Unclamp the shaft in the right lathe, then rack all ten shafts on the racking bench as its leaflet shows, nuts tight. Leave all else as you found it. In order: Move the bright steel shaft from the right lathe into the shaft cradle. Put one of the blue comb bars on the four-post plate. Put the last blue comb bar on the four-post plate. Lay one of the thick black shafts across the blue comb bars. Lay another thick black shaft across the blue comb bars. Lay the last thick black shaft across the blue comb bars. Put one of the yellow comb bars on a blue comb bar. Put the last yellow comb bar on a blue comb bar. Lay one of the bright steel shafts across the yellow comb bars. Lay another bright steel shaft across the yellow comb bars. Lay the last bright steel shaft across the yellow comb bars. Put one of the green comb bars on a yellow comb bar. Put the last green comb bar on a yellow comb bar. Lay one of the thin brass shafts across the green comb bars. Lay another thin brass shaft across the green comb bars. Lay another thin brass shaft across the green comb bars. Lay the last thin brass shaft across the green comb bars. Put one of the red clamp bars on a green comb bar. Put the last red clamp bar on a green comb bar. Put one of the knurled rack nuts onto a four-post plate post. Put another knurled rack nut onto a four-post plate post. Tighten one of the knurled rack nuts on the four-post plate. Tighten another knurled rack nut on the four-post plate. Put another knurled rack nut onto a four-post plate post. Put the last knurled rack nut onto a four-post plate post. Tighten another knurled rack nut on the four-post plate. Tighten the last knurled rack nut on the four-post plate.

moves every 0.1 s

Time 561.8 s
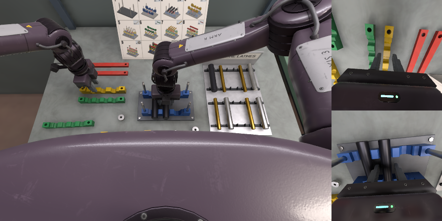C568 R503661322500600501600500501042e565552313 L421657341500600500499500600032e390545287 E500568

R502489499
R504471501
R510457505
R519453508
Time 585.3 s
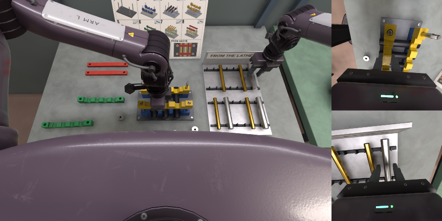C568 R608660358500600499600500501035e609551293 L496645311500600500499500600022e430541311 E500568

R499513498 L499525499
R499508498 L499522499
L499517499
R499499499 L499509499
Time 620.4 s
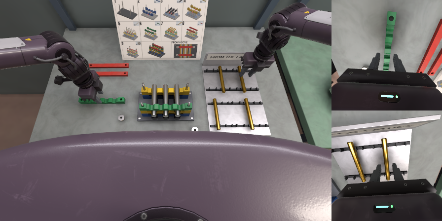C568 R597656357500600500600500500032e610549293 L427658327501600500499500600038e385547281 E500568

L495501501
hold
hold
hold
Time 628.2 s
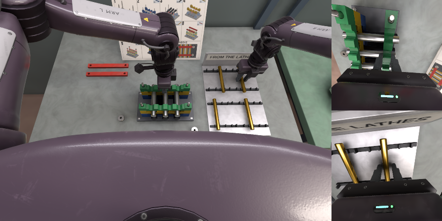C568 R597667356500600500600500500029e607555295 L501648333500600500499500600022e438544312 E500568

hold
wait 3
R498498500
hold
R499499499
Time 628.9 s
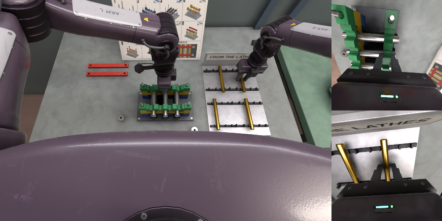C568 R597666357500600500600500500029e606554295 L501648333500600500499500600022e438544312 E500568

hold
R499499498500499500471 L499501498500500500516
hold
hold
hold
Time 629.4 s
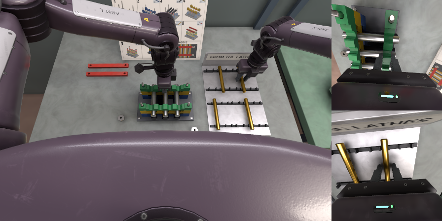C568 R597667357500600500600500501029e606554295 L501648333500600500499500600022e438544312 E500568

hold
hold
hold
hold
L498496500
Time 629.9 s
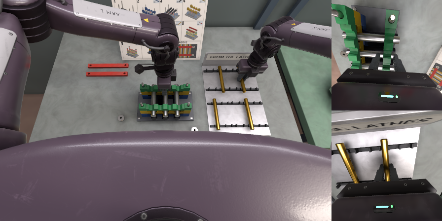C568 R597667357500600500600500501015e606554295 L501648333500600500499500600038e438544312 E500568

R499496499 L495482502e498487499
R499490499 L489469505
R499477498 L475474513
R499465498 L461487521
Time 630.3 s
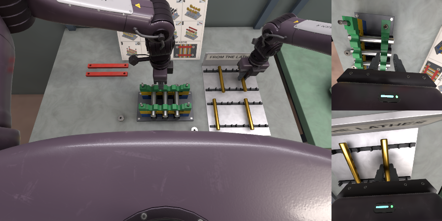C568 R596662356500600500600500501015e607552294 L495639336500600500499500600038e432537311 E500568

R498456499e505477496 L454496525
R496454498 L453500526
R487459495 L455506525
R475467490 L457512524
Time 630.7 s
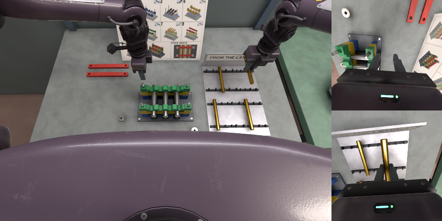C568 R594645356500600500600500501015e612543290 L476640348500600500499500600038e422537308 E500568

R461477486 L457514524
R451486483 L456514524
R447490482 L456514525e499507500
R447490482e486496513 L456514526e498512500
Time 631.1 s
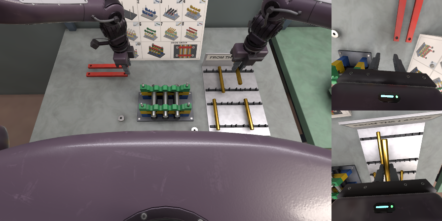C568 R575638350500600500600500501015e611541291 L457646359500600499499501600038e418540307 E500568

R447490482500500500500 L457514525e499519501
R448490482 L456515523e503520502
R448490482 L457514524e508524504
R448490482e473491519 L458514524
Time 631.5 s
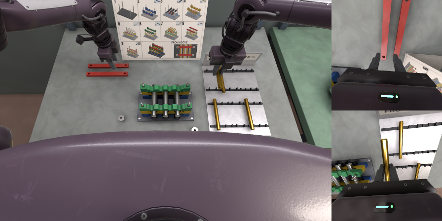C568 R553633342500600500600500501015e605538296 L439652371500600499499501600038e418548307 E500568

R451491483e472489518 L461515522
R454492484e471493517 L464514520
R453495483e466491517 L476508513
R451497483e461491517
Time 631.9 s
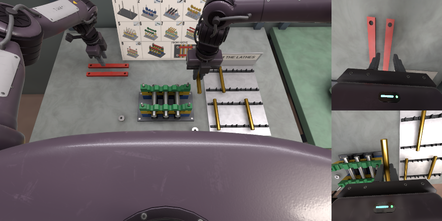C568 R531631335500600500600500501015e592534303 L424659379500600499499501600038e427557309 E500568

R449498481e458499517 L499498499
R448498481e459504515
R448499482e456506513
R448500482e454501509
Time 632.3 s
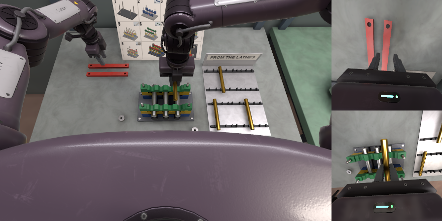C568 R509631328501600500600499501015e575534310 L424659380500600500499500600038e428558309 E500568

R450503483e450495505 L501499496
R453507484e452501503
R467517488e463512502
R486531493
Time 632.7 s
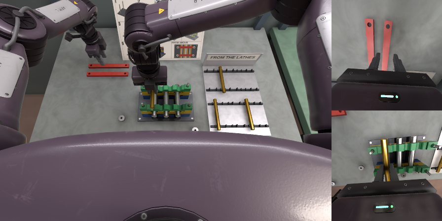C568 R489635322501600500600499501015e556535312 L424659380500600500499500600038e428558309 E500568

R499526497
R502510499
hold
hold
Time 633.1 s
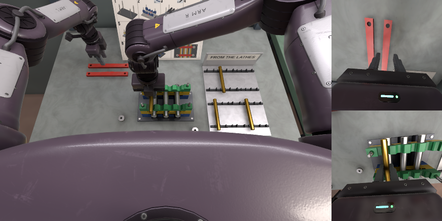C568 R488643321500600500600500501015e553539312 L424659380500600500499500600038e428558309 E500568

hold
hold
R502499500
R503500500 L503498495
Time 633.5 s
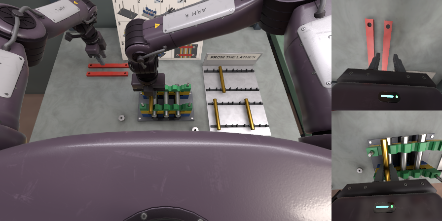C568 R488642321500600500600500501015e554539312 L424659380500600500499500600038e428558309 E500568

L503497494
hold
R501498498
hold
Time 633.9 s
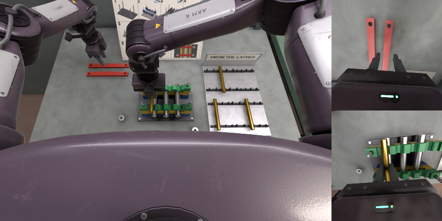C568 R488643321500600500600500501015e554539312 L424658379500600500499500600038e427557309 E500568

hold
R501502499
R501507498
R501510498
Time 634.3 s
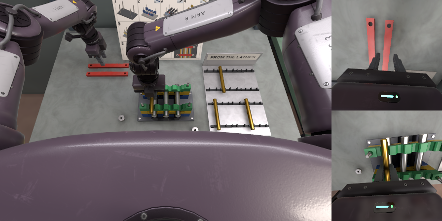C568 R488645321500600500600500501015e553540312 L424658379500600500499500600038e427557309 E500568

R501508499
R501505499
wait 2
R501500498500500500515
hold
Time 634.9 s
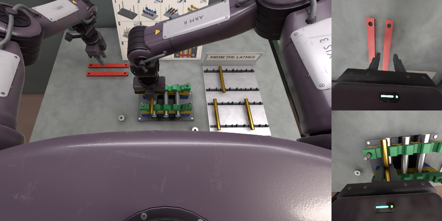C568 R488647321500600500600500501015e553542312 L424658379500600500499500600038e427557309 E500568

hold
hold
hold
hold
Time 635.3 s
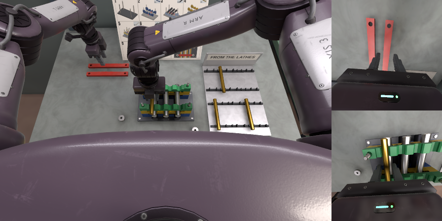C568 R488647321500600500600500501030e553542312 L424658379500600500499500600038e427557309 E500568

R502493499
R503477499
R510466498
R528472496
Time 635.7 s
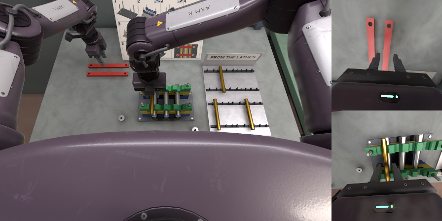C568 R490639321500600500600500501030e556537312 L424658379500600500499500600038e427557309 E500568

R545482495
R552486494e547486493
R553488494e546485489
R552491494e546491486
